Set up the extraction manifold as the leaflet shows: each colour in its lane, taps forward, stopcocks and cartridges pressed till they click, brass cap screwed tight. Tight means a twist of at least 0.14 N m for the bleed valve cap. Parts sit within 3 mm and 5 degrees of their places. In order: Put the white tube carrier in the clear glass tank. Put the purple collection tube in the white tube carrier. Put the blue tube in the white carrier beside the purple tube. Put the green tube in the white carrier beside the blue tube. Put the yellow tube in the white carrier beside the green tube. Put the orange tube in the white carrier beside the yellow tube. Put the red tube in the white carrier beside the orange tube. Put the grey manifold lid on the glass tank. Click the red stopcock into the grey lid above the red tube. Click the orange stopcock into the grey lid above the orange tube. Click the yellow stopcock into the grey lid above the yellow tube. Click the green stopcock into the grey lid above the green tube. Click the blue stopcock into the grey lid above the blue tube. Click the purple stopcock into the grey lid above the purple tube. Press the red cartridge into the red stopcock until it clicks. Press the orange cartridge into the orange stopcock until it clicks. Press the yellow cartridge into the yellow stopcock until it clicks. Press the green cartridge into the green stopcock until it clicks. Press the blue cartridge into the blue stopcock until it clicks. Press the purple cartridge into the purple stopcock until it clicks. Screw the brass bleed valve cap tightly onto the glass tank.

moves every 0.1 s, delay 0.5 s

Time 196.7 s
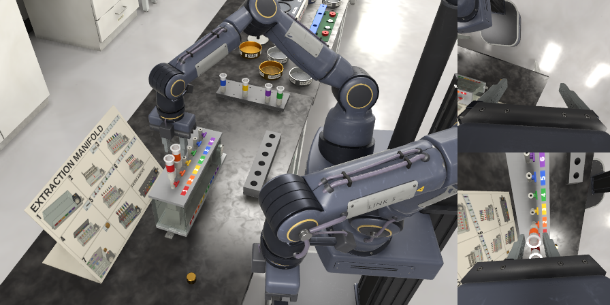C546 R465714460500600500594500467037e521642514 L520675337500600500492500400110e595612362

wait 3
R501487501
R501475502
R503471506500502501500
R506477512500504500505
R511485527500509500500
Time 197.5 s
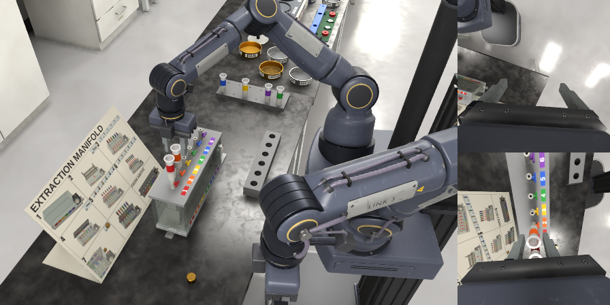C546 R466714460500600500594500466037e521642514 L520675337500600500492500400110e595612362

R516493539500513500500e522488529
R519499549500516500500
R520504550500516500500
R520507550500517500500
R519509549500516500500
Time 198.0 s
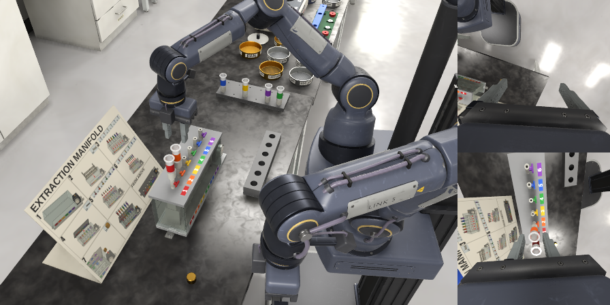C546 R468703466500600500592500460037e527636517 L520675337500600500492500400110e595612362

R519511550500516500500
R520512550500517499500
R520513550500517499500e527494518
R520513550500516500500e526496516
R520514549500516500500
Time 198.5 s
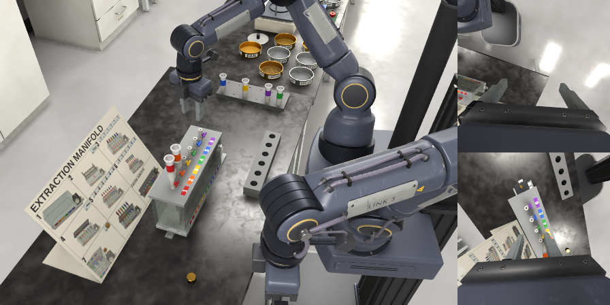C546 R478706492499600500576501435042e543629532 L520674337500600500492500400110e594612362

R520514549500516500500
R519515548500516500500
R519516549500516500500
R519516547500516500500
R519516548500516500500
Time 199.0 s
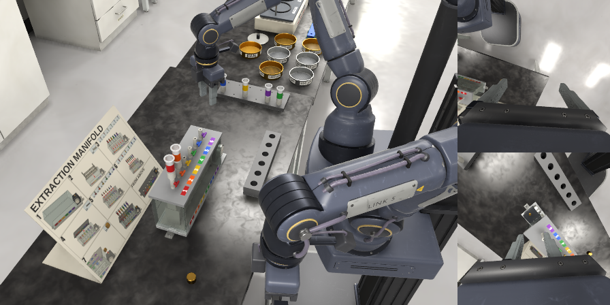C546 R488713518500600500553500415042e557625541 L520675337500600500492500400110e594612362

R519517548501516500500
R519518548501516500500
R519519547500516500500e507508513
R519519547500516500500e506510515
R519520547500516500500
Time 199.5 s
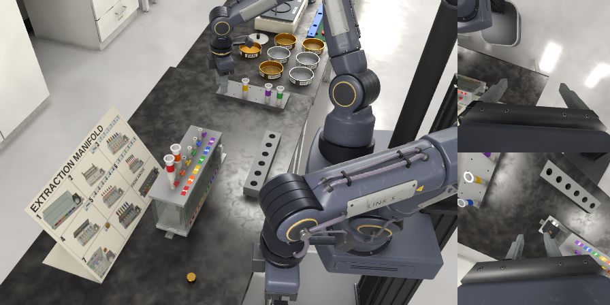C546 R497722543500600499526500403042e566624545 L520674337500600500492500400110e594612362

R518521546501515500500
R518523546501515500500
R518524545500515500500
R517525542500515500500
R516527540501513500500
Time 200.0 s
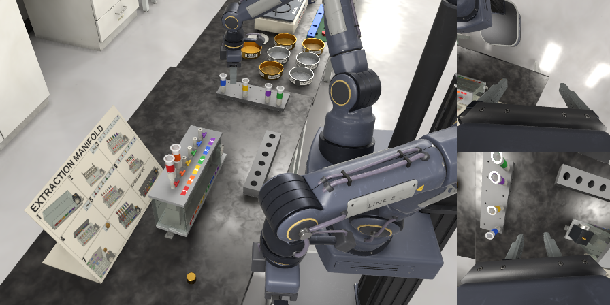C546 R507732568500600500496500400042e569629551 L520674338500600500492500400110e594612362

R511525527501509500500
R508521516500506500500
R504512506
hold
hold
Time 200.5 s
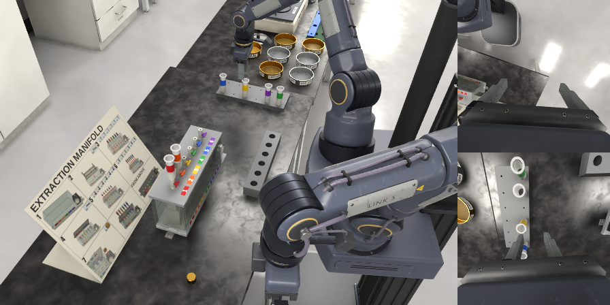C546 R516746592500600500470500405042e569638560 L520674338500600500492500400110e594612362

hold
R500499500
hold
R501503499
R501510499
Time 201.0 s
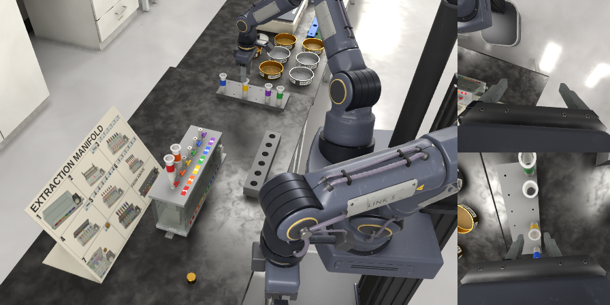C546 R518752596500600500465500406042e568643563 L520674338500600500492500400110e594612362

R500516499
R500517499501500501500e499511506
R500512499
R501505499
hold
hold
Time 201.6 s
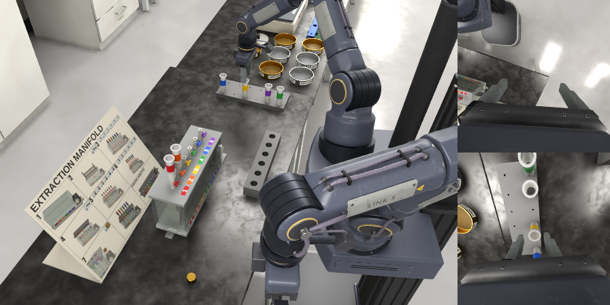C546 R518755596500600500465500406042e567645564 L520674338500600500492500400110e594612362

R501499499500500500460
R501499500500500500460
R501499500500500500460
R501499500500500500460
R501499499
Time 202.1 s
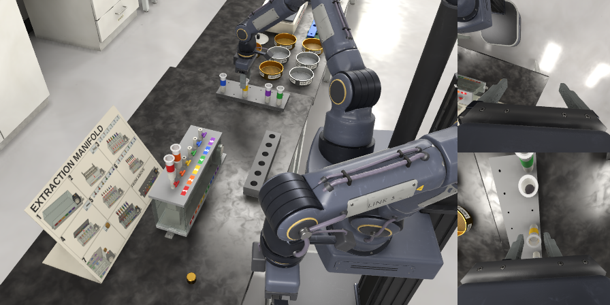C546 R518759596500600501465500406042e567647565 L520674338500600500492500400110e594612362

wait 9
R501499499
hold
hold
R500486498
R499473496500499500500
R496463486500495500500
R492462475499491500500
R488463466500488500500
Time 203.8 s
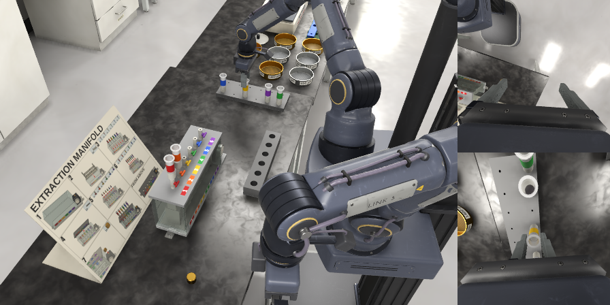C546 R518759596500600501465501406027e567647565 L520674338500600500492500400110e594612362

R486465460500486500500
R484467457500485500500
R484469456499484500500
R484470455499484500500
R484472455500484500500
